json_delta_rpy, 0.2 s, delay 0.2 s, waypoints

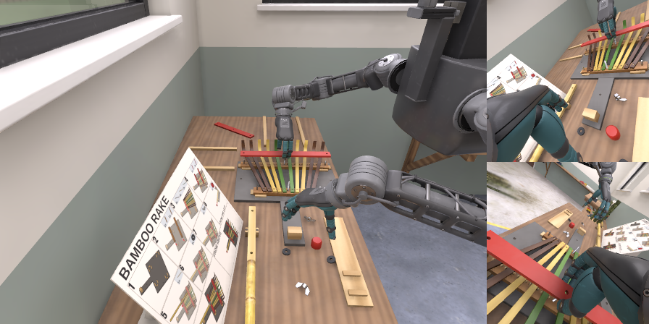R 476 -133 69, 2 -1 -100, 17 99 -1, 27, tips 15 24 125, 23 66 125, 6 66 125, -10 43 56. L 529 303 121, 0 0 -100, -65 76 0, 96, tips 15 12 123, 21 -106 124, 4 -106 125, -13 -107 122. Base. Camera 771 818 650, -11 -84 -54, -99 14 0

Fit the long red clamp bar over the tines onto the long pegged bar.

{"right": {"position": {"x": 0.1, "y": -1.2, "z": -9.6}, "rotation": {"roll": -0.1, "pitch": -0.4, "yaw": 0.1}, "grip": 0.14, "thumb": {"thumb_x": 1.0, "thumb_y": 19.1, "thumb_z": -5.0}, "index": {"index_x": -0.9, "index_y": -8.4, "index_z": -2.5}, "middle": {"middle_x": 0.0, "middle_y": -8.9, "middle_z": -2.9}, "ring": {"ring_x": 0.0, "ring_y": -0.5, "ring_z": 0.0}}, "left": {"position": {"x": 0.9, "y": -0.5, "z": 0.3}, "rotation": {"roll": 0.0, "pitch": 0.0, "yaw": 0.2}}, "base": {"forward": 0.0, "left": 0.1, "turn_left": 0.0}}
